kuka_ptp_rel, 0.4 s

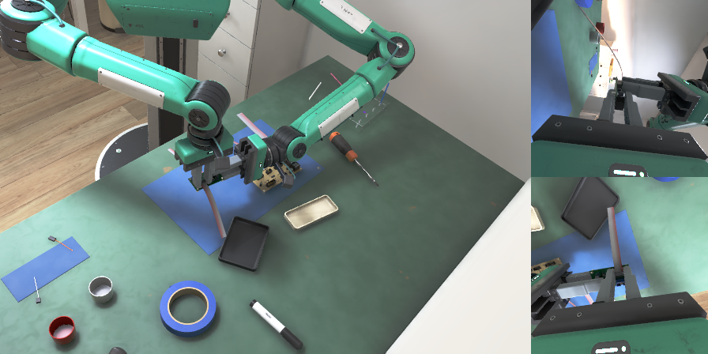R joints 95 2 -97 70 -83 85 -142, 632 95 145, 0 0 -100, 50 -87 0, 16. L joints 66 58 -93 109 -128 -18 106, 604 124 131, 50 -87 -1, -1 -1 100, 16. Torso joints 591. Camera 1323 58 947, -65 16 -74, 9 99 14

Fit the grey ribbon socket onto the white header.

R: PTP_REL {A1 0.28, A2 -0.02, A3 0.21, A4 -0.08, A5 0.19, A6 0.30, A7 -0.06}
R: GRIP(0.0)
L: GRIP(0.0)
